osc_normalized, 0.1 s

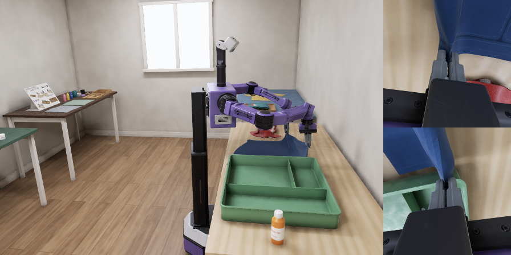R 538 -320 157, 9 -3 -100, 98 -19 10, 6. L 543 121 91, 9 -2 -100, -98 19 -9, 7. Base. Camera -147 -2077 831, -1 95 -30, 100 -1 -4

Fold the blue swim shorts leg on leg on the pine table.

[-0.065, 0.015, 0.053, 0.000, 0.000, 0.000, 0.85, -0.033, 0.003, 0.034, 0.005, -0.018, 0.000, 0.87, 0.000, 0.000, 0.000]
